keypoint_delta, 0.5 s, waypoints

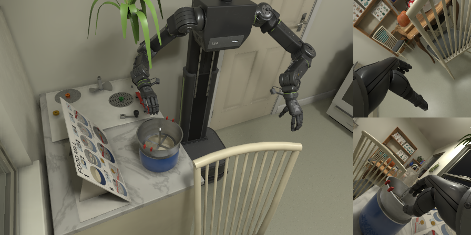R -57 708 849, 21 82 -53, 31 -57 -76, 32, tips 13 17 104, 17 62 105, 3 61 105, -10 62 102, -23 64 92. L 568 765 882, 0 100 0, -33 0 94, 81, tips 13 10 103, 18 -89 104, 3 -89 105, -11 -90 102, -24 -88 86. Base. Camera 898, 4 65 76, 100 -6 0

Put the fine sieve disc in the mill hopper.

R500501501494512515506484481t500474499i496525499m502475462r502472465l506468475 L500500500 B500500501
